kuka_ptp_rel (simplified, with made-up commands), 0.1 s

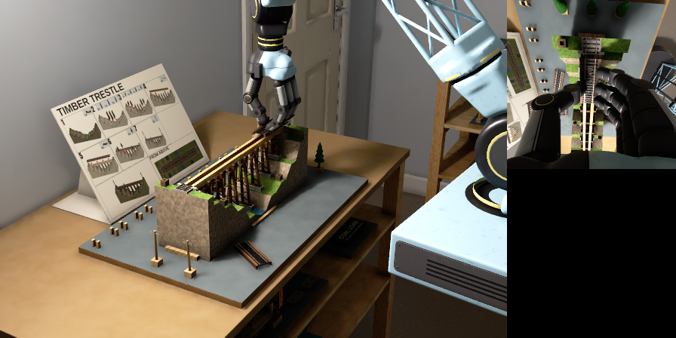R joints -11 37 -36 100 27 52 136, 714 -169 205, 0 0 -100, -99 -13 0, 13, tips 0 -20 177, 30 16 178, 0 16 178, -30 16 179. Torso joints 581. Base. Camera -278 1166 834, 56 -72 -42, -79 -61 -1

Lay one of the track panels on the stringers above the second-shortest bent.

PTP_REL {A1 0.02, A2 0.11, A3 0.07, A4 0.09, A5 0.09, A6 -0.19, A7 -0.06}
GRIP(0.0)
